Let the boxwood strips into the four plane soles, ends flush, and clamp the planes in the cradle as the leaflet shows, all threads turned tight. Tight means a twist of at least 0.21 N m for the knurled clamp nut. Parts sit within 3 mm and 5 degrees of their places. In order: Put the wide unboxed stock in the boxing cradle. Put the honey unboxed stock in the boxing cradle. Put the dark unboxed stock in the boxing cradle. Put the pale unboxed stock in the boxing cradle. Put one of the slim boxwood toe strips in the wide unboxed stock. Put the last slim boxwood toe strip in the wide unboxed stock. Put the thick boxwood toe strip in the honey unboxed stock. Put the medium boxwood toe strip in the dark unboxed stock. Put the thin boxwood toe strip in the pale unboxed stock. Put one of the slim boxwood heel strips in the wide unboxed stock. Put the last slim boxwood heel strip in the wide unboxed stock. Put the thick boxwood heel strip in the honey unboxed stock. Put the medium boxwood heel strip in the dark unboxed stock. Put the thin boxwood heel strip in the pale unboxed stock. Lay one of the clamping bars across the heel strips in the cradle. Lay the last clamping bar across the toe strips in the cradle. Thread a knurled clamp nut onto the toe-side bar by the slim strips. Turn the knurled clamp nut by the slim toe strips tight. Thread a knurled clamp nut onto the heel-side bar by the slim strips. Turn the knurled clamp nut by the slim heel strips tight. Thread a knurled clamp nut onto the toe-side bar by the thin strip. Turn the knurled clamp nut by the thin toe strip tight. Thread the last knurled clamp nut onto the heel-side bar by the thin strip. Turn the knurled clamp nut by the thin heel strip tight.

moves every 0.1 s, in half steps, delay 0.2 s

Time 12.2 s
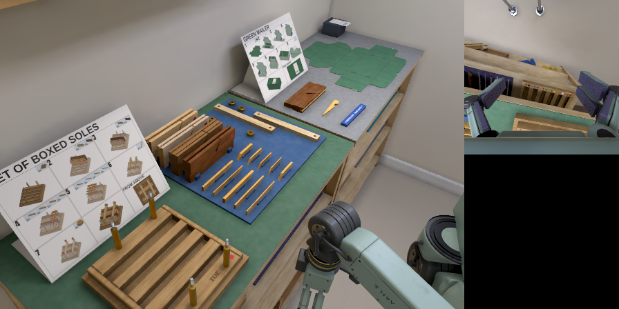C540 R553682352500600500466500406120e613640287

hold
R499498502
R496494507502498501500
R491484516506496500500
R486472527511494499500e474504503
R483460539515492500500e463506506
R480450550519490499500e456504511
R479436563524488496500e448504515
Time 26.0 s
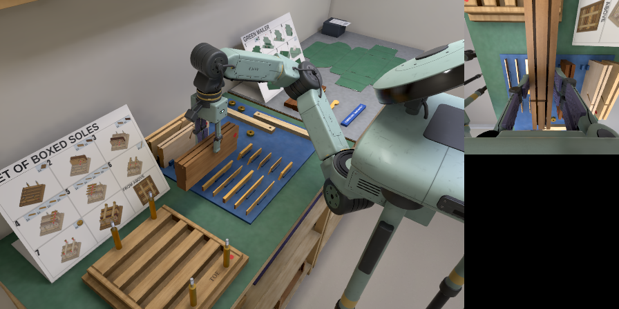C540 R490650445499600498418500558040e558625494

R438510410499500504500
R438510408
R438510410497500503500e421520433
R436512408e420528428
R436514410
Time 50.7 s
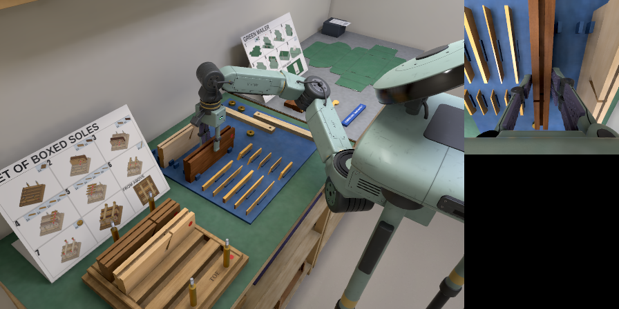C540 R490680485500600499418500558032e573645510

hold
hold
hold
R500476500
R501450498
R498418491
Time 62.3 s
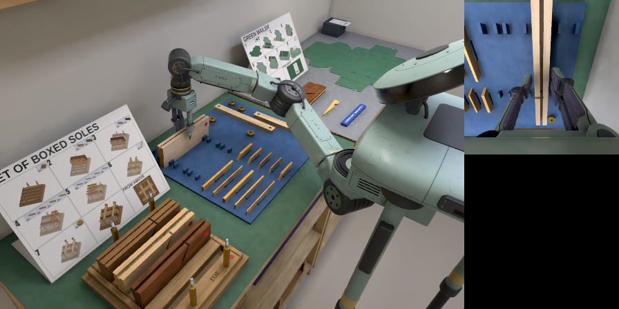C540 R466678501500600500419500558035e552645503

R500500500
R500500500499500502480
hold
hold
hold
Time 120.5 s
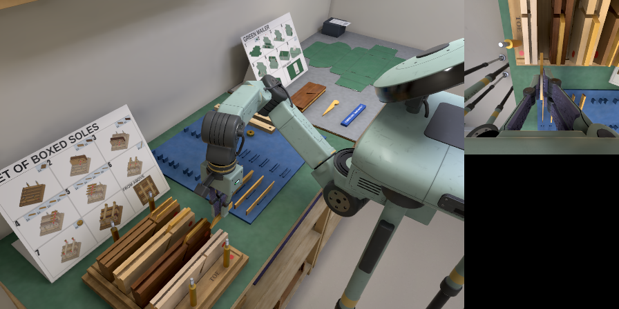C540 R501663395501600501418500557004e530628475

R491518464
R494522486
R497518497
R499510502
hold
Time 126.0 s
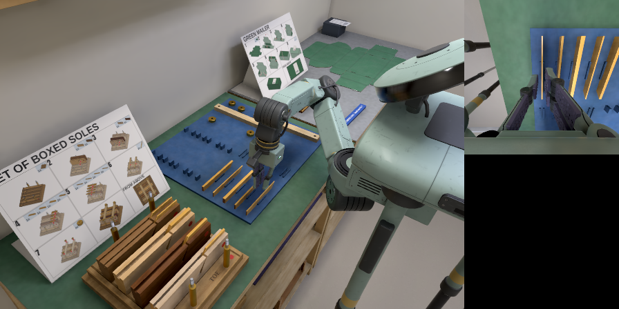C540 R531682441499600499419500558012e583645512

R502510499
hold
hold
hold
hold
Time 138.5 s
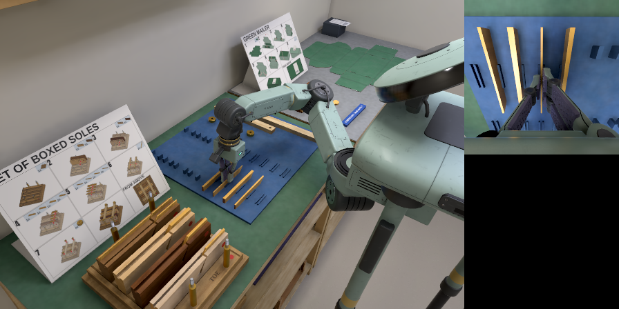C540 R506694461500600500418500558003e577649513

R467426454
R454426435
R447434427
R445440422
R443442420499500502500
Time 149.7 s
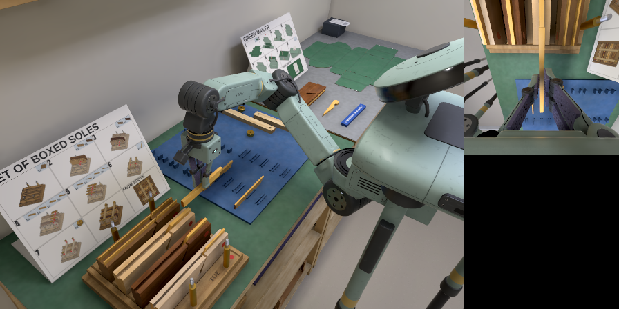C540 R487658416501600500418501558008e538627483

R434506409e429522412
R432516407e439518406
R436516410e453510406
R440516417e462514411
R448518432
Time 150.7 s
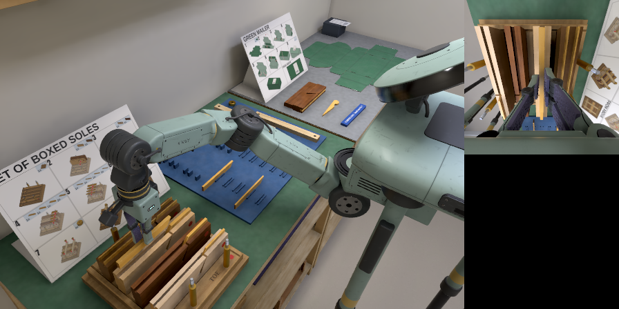C540 R458663374501600500418501558008e513632440

R499504502
hold
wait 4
R500502500
R500506500
R501510498
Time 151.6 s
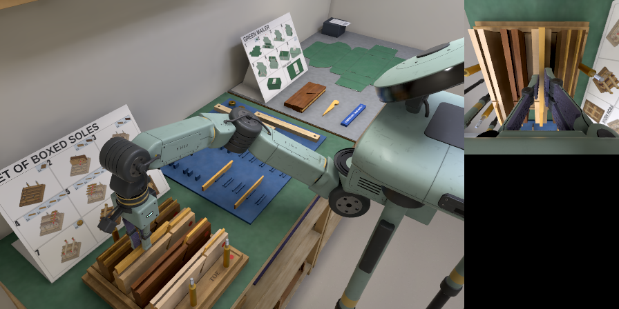C540 R458666374500600500418500558008e512633440

R501510498499500502500
R500510500
R499510502
R500510500
R501510498
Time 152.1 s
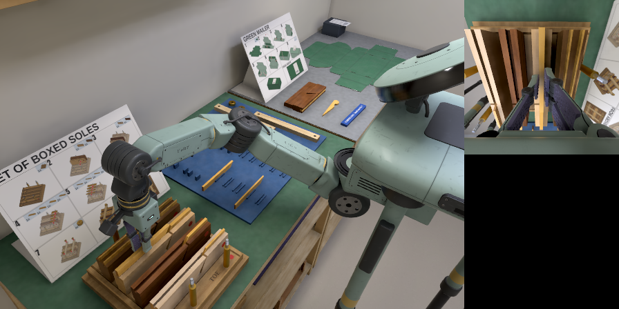C540 R458668374499600500418500558008e512634441

R500510500
R500510500
R500508500
hold
R500500500
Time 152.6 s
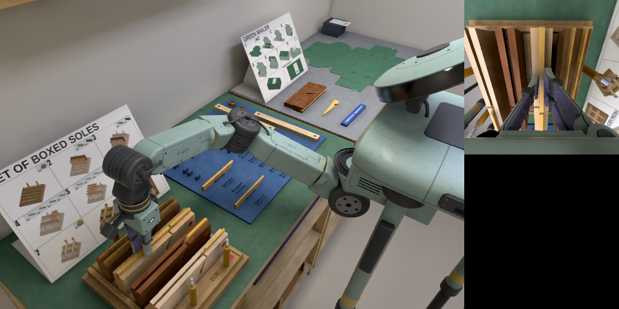C540 R458670374500600500418500558008e511635442

hold
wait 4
R500500500500500500510
R498500499500500500504
hold
hold
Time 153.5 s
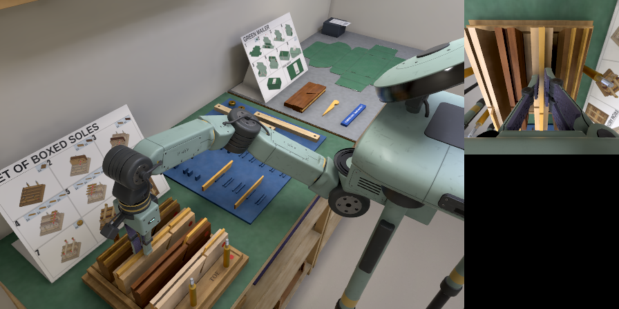C540 R458670374500600500418500558010e511635442

hold
hold
R502478501
R504454507
R514440531
R525444559500500500503
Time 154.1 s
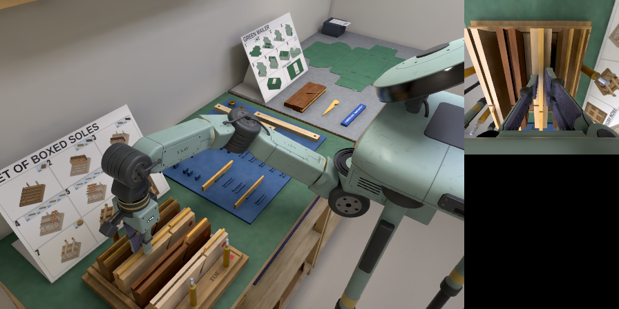C540 R458667374500600500418500558013e512635441

R536472587
R543502601
R543520605
R545522608
R545522606
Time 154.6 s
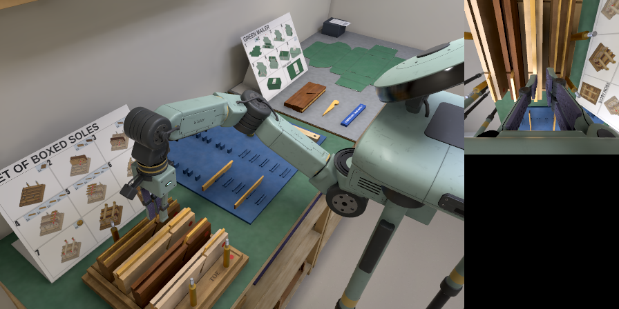C540 R466660393499600500418499558016e518630456

R545522606
R545524606
R545522608
R543522605
R545522606
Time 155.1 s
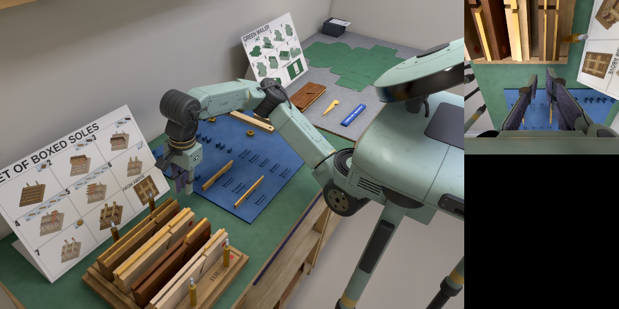C540 R478665421499600499418499558016e533634483

R545522606
R544522603e586510555
R544522603e590506548
R543524599e584516542
R536538587e580510533
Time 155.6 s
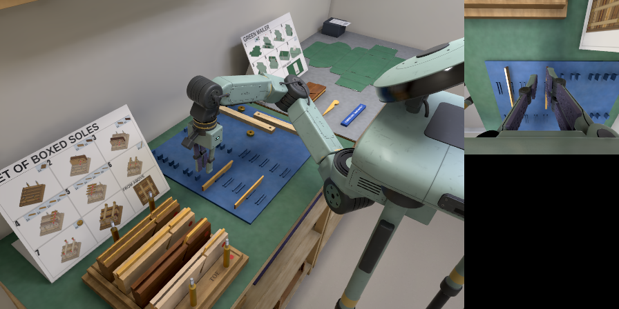C540 R491672451499600500418499558016e559640504

R527550568e568510525
R518554540e541516518
R507552519
R502540507
R499524502
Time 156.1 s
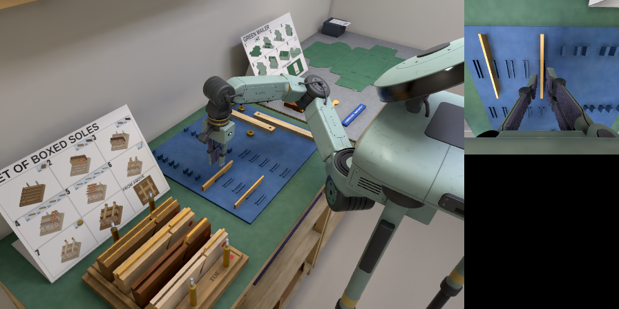C540 R497683466499600499418500558016e572644510

R501510498
R501504498
hold
hold
hold
R500514500501500498500
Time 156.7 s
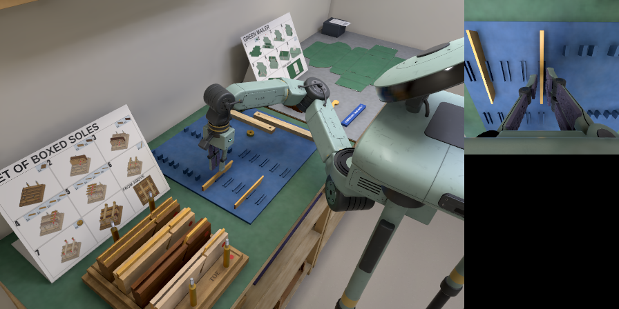C540 R497687467499600500418500558016e573647511

R500528500
R500534500
R501532502
R500520500
hold
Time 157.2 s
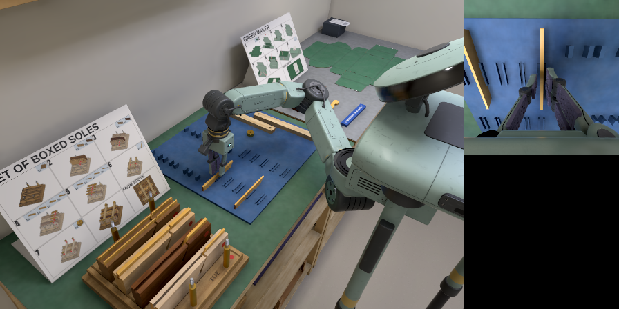C540 R497693467500600500418500558016e573649512

R500500500
R502498501500500500485
hold
R500500500
hold
hold
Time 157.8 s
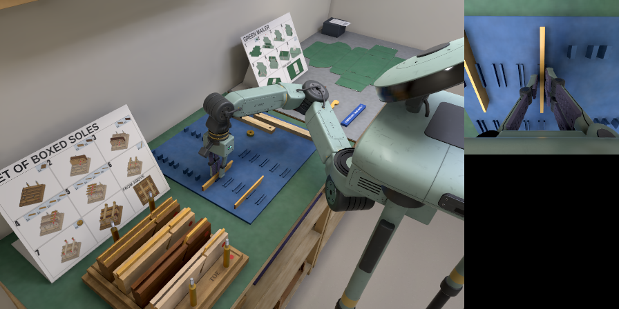C540 R497694467500600500418500558010e573650512

hold
hold
hold
R498480499
R497456495
R493434473
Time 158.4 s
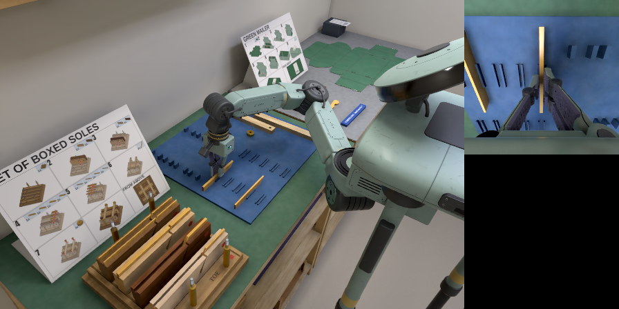C540 R497694467500600500418500558006e573650512

R487426449
R480432428
R475440416
R475444412
R475446410
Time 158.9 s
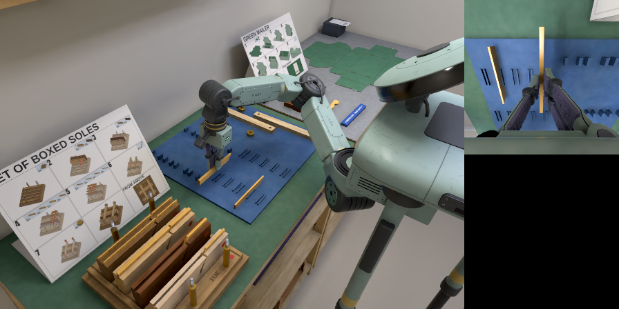C540 R495679457500600500418500558006e566640507

R475448410
R474448408
R472454405e427488442
R471460401e422494437
R471472401e434486432
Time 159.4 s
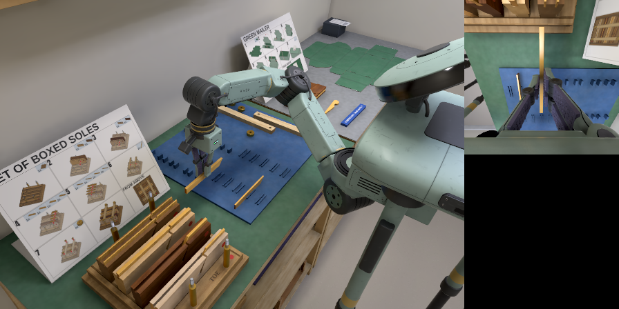C540 R488664433501600500418500558006e550628493

R472478399e433492427
R471486394e428508424
R469496394e435506420
R471504394
R473508397
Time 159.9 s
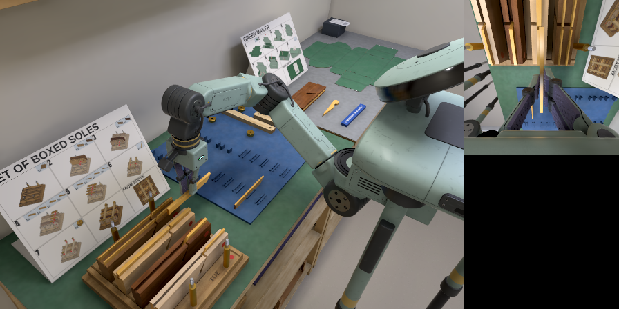C540 R480657407501600500418501558006e531627474

R471512394
R471516401
R473514410
R478514423
R483522441
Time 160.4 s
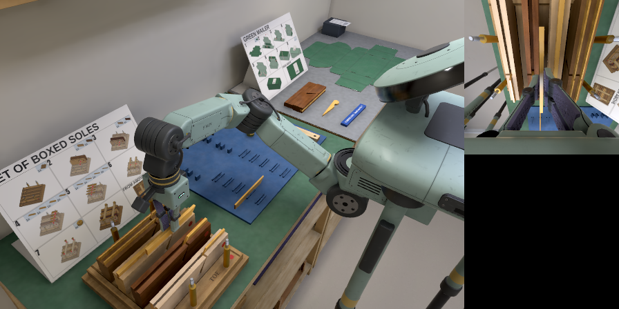C540 R473659379501600501418501558006e518627451

R489530466
R493526488
R499520498
R500510500
hold
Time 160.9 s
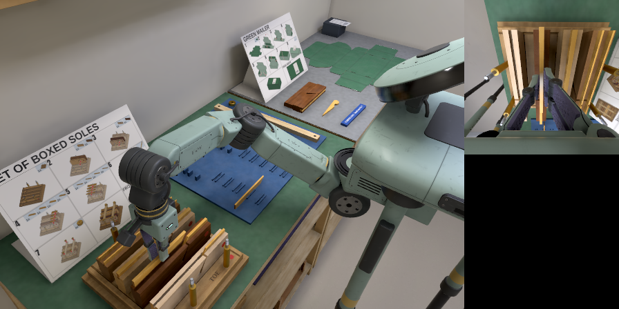C540 R469665366501600500418500558006e514630439

hold
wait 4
R500502500
R500506500499500502500
R502510501
R502510501
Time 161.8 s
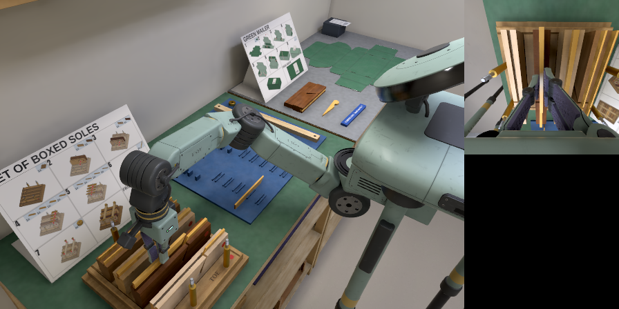C540 R469666366500600500418500558006e514630440

R500508500
R498508499
R500510500
R500510500
R500510500
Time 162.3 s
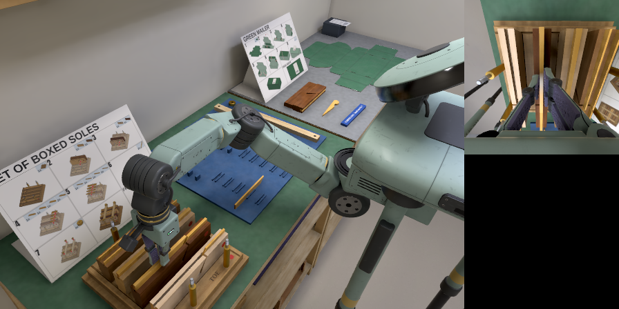C540 R469669366500600500418500558006e513631441

R500510500
R500508500
hold
hold
R500500500
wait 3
R500500500500500500510
R500500500500500500504
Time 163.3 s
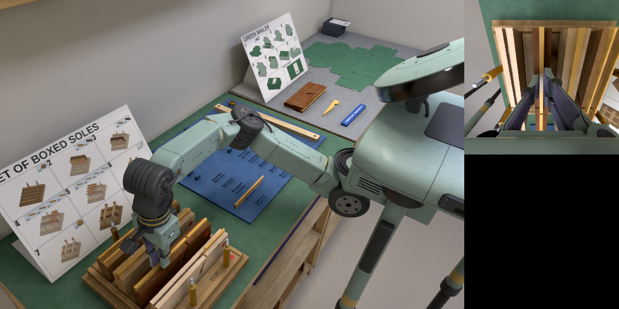C540 R469671366500600500418500558006e513632442

hold
hold
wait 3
R499480502
R502458507
R517442528
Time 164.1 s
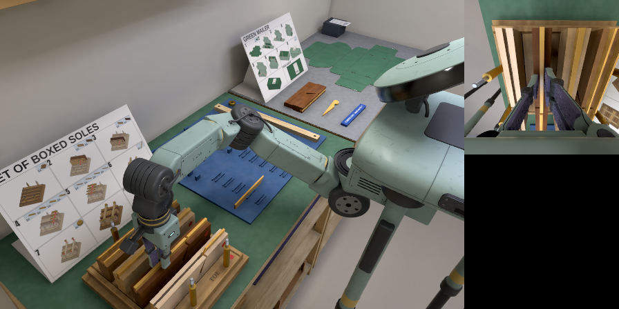C540 R469671366500600500418500558011e513632442

R536444551500500500504
R550470576e520502578
R556502588e518524598
R559520595e528524607
R563522596e542516605
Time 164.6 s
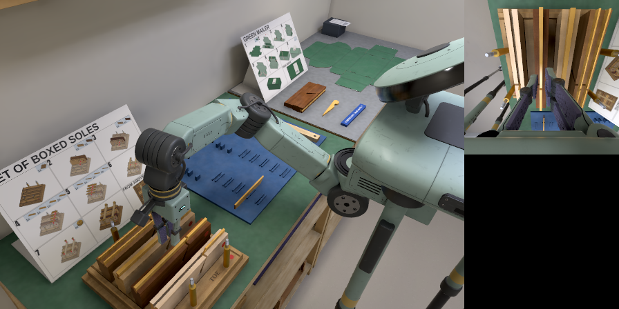C540 R477659378499600499418500558015e519629456

R565520595e547518598
R563522596
R561522596e566514591
R561522596e574514587
R563520594e575524583
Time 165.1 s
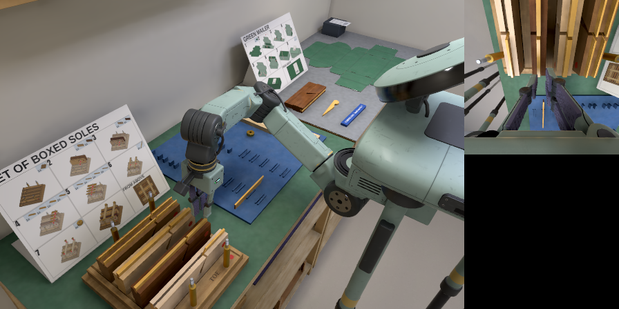C540 R492664400499600499418499558015e529633478

R563522594e574536579
R563522596e587530574
R562522598e612514568
R561522594e617512557
R558524589e620512548
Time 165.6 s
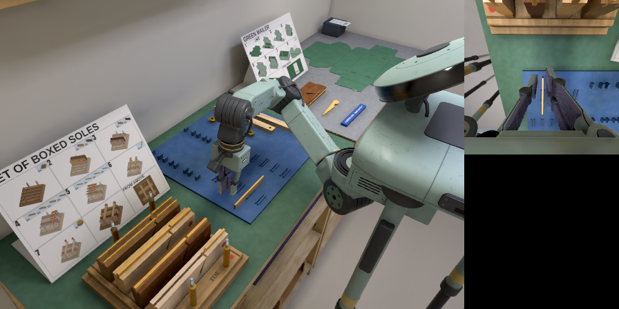C540 R510670428499600499418499558015e556640503

R551538577e612514537
R538550558e594510522
R523556536e570502511
R510552517e538504506
R503538505
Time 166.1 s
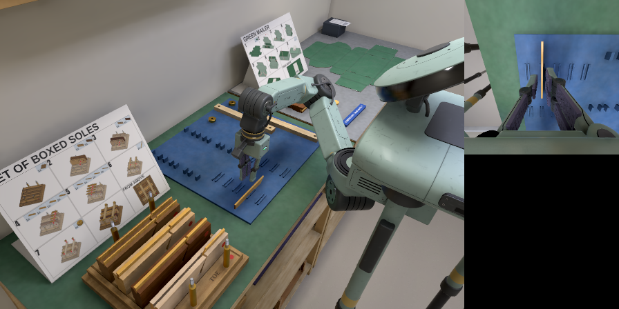C540 R522678446499600499418500558015e579643511

R499524502
R500510500
hold
R500500500
hold
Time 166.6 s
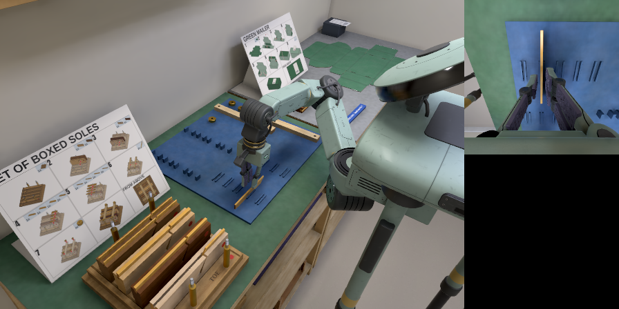C540 R523687448500600500418500558015e584645513

hold
R500510500
R500520500
R500524500501500498500
R500524500
R500524500
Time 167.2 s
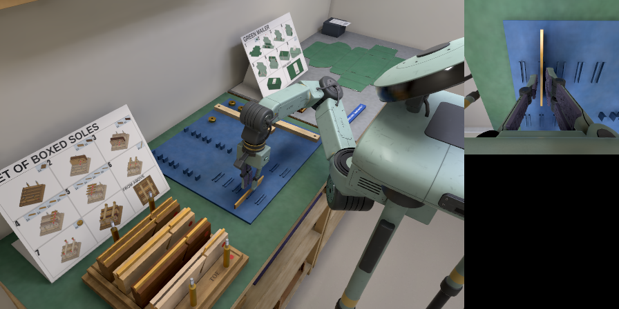C540 R523690448500600500418500558015e584646513

R502520501
R500512500
R500504500
hold
R500500500500500500486
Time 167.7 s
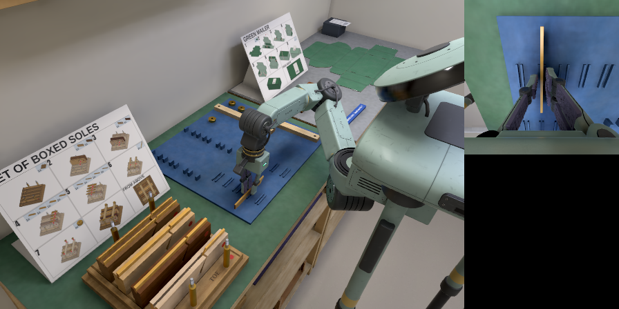C540 R523695448500600500418500558015e584648513

R500500500
hold
hold
hold
hold
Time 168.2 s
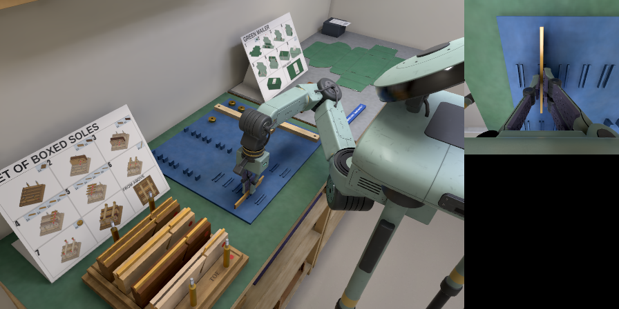C540 R523695448500600500418500558005e584648513

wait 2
R501476498
R498452493
R487434472
R475424449
R464426428
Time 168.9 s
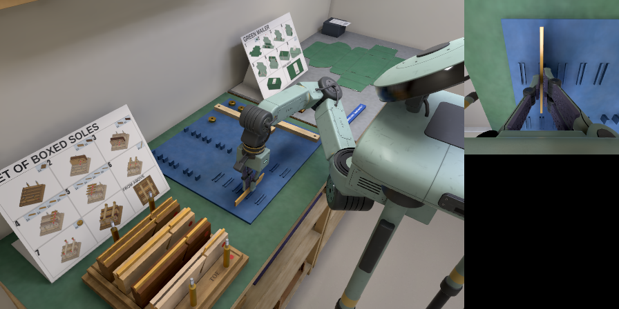C540 R523688447500600500418500558004e582643512

R459434414
R459440410e402462448
R458442412499500502500e401476446
R458446412e396486440
R457450409e403482432
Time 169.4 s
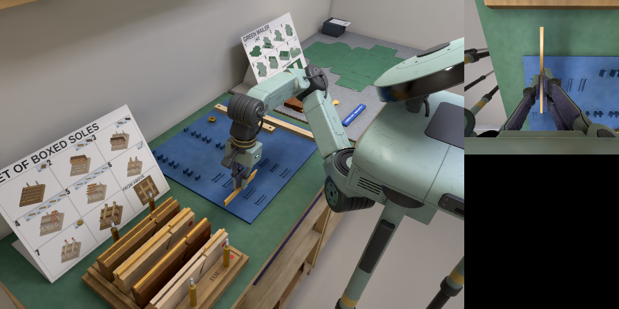C540 R514671429501600501418500558004e564630501

R454456404e401490423
R453464400e408490414
R454476398e409504410
R454488398e422502408
R452498397e439496406
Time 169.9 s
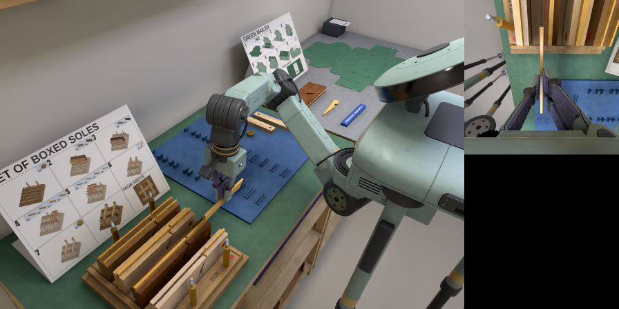C540 R502659404501600500418500558004e538626482

R450506397e448496405
R450512397e440518402
R452518397e444526402
R455520407e461518408
R460518418e476510421
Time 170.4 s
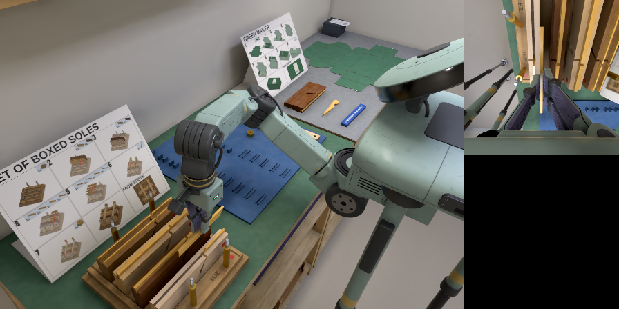C540 R490658377501600501418500558004e520627456

R469522440e483510443
R480530461
R490530483
R495522496
R498512501
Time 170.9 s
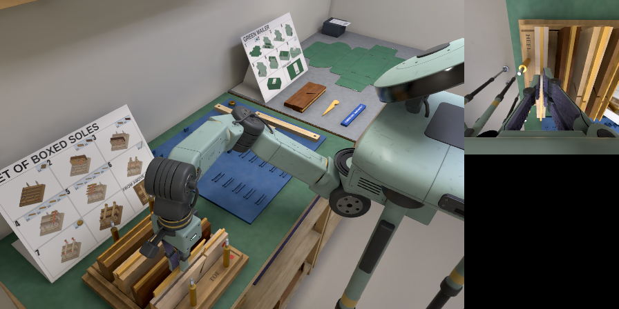C540 R481663358501600501418500558004e513631437

hold
hold
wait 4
R502502501
R502506499500502500500
R501510498
